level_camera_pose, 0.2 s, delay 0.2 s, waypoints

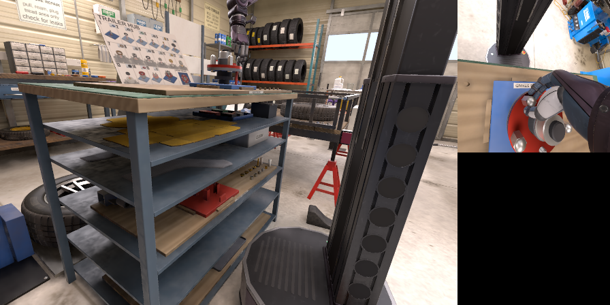R 37 -93 926, -12 93 36, 30 38 -88, 22, tips 11 22 104, 20 57 105, 5 55 104, -8 34 52, -18 33 47. Base. Camera 891, 2 30 95, 100 -5 0
R509477481488593536530538412022t500500500i500500500m500500500r500500500l500500500 B500500500

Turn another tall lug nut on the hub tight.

R510477482465593513587538468021t501499500i500499500m500499501r500500503l500500503
